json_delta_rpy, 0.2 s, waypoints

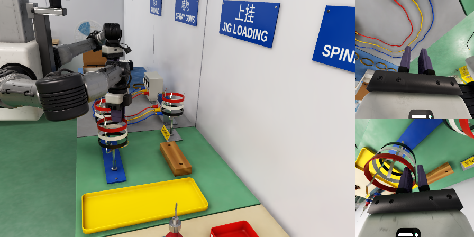R 386 -201 208, -1 0 -100, 35 94 0, 16. L 340 260 289, 0 -1 -100, -77 -64 0, 20. Camera 447 -1135 623, 16 90 -41, 99 -15 6

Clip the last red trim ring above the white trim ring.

{"right": {"position": {"x": -0.7, "y": -0.6, "z": 36.0}, "grip": 0.42}, "left": {"position": {"x": 0.1, "y": 0.1, "z": -0.1}}}
